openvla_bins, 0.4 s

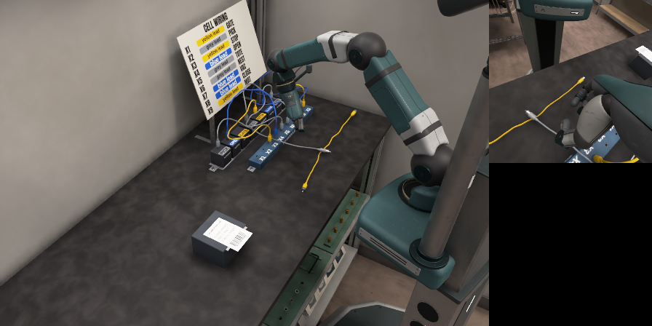R 202 -135 1567, 38 50 78, -1 84 -54, 17, tips 17 24 107, 17 69 108, 7 43 74. Base. Camera 1027, 0 -77 -63

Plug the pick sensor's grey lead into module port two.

153 155 164 89 134 114 44 128 128 128 128 128 128 128 128 128 128 128 128
